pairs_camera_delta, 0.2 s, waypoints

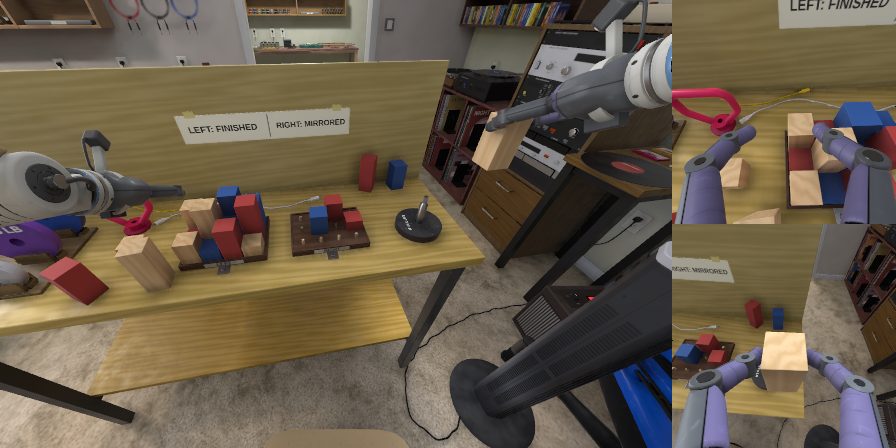R 278 -160 373, -18 -12 98, 98 -14 16, 37, tips 0 -27 146, 0 27 146. L -354 -58 463, -14 -10 98, 98 -12 13, 60, tips 0 39 146, 0 -38 147. Base. Head 0 41. Camera 422, 0 -75 -66

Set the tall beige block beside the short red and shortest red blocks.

R: position x=+1 y=+1 z=-1 rotation rx=+0.1 ry=-0.1 rz=+0.1 grip=-15 thumb thumb_x=+0 thumb_y=+8 thumb_z=-2 index index_x=+0 index_y=-13 index_z=-3 | L: position x=+1 y=+0 z=-1 rotation rx=+0.0 ry=-0.1 rz=+0.1 grip=+1 thumb thumb_x=+0 thumb_y=+0 thumb_z=+0 index index_x=+0 index_y=+0 index_z=+0 | base forward=+13 left=+46 turn_left=+5.7
